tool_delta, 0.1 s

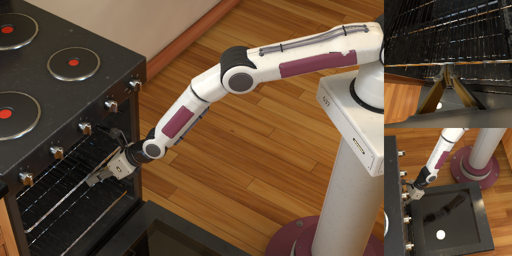R -262 1482 1280, -73 68 7, 32 25 91, 0. Camera 1750, 2 70 71, 100 -3 0

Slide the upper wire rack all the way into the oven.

R510502506500501500501
